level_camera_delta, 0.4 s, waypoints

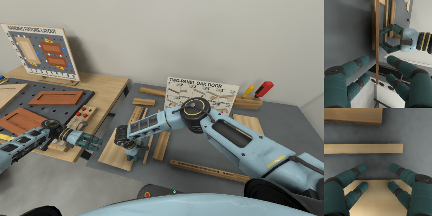R -139 643 189, 9 100 -2, -21 0 -98, 36, tips 19 -26 131, 19 26 131, -19 26 131, -19 -26 131. L -337 564 203, 85 49 -18, 47 -87 -11, 28, tips 19 22 131, 19 -22 131, -19 -22 131, -19 22 131. Base. Camera 669, 0 78 63, 100 0 0

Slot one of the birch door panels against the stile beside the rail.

R500504500500500499499t500501500i500501500m500501500r500499501 L532521493499500499501t500500500i500500500m500500500r500500500 B500500500
